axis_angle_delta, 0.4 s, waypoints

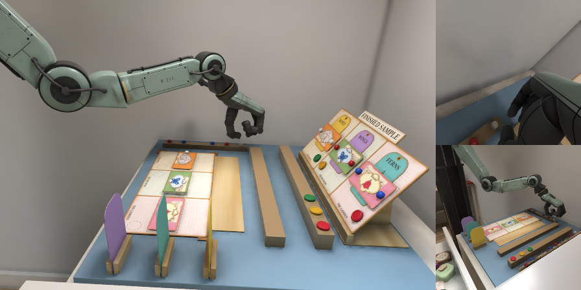R 792 103 60, 4 0 -100, 99 10 4, 7, tips 22 37 129, 24 75 131, 8 52 89, -13 48 80. Camera 440 -684 378, 30 88 -37, 95 -31 4

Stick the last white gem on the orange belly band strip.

position: 0.0 1.1 -3.0; rotation: -0.18 0.98 0.06 0.2; gripper: 0.7; thumb: 0.0 -0.1 0.0; index: 0.0 -0.1 0.0; middle: 0.0 0.0 0.0; ring: 0.0 0.0 0.0
